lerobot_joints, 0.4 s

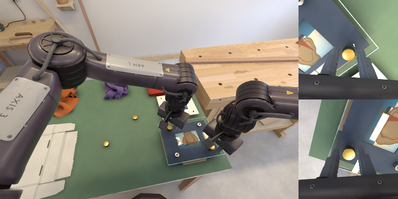R joints 112 59 -127 130 -70 -3 -152, 351 -238 61, 0 -1 -100, 78 63 0, 31. L joints 98 -3 -109 84 -71 10 143, 431 -78 61, 0 0 -100, 56 83 0, 31. Torso joints 715. Base. Head 2 50. Camera 132 0 602, 64 2 -77, 4 -100 0
{"right_j1.pos": 111.9, "right_j2.pos": 59.3, "right_j3.pos": -126.7, "right_j4.pos": 129.9, "right_j5.pos": -69.7, "right_j6.pos": -3.0, "right_j7.pos": -152.5, "right_grip.pos": 28, "left_j1.pos": 98.2, "left_j2.pos": -2.8, "left_j3.pos": -109.2, "left_j4.pos": 84.3, "left_j5.pos": -71.2, "left_j6.pos": 9.9, "left_j7.pos": 143.1, "left_grip.pos": 29, "t1.pos": 715.2, "forward.pos": 0.0, "left.pos": 0.0, "turn_left.pos": 0.0, "pan.pos": 2.1, "tilt.pos": 50.0}

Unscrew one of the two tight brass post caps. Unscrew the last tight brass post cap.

{"right_j1.pos": 110.9, "right_j2.pos": 59.7, "right_j3.pos": -125.5, "right_j4.pos": 129.6, "right_j5.pos": -70.4, "right_j6.pos": -2.9, "right_j7.pos": -127.6, "right_grip.pos": 28, "left_j1.pos": 101.3, "left_j2.pos": -4.0, "left_j3.pos": -112.8, "left_j4.pos": 85.1, "left_j5.pos": -67.4, "left_j6.pos": 13.1, "left_j7.pos": 120.4, "left_grip.pos": 29, "t1.pos": 715.5, "forward.pos": -0.1, "left.pos": 0.1, "turn_left.pos": 0.0, "pan.pos": 2.0, "tilt.pos": 50.0}
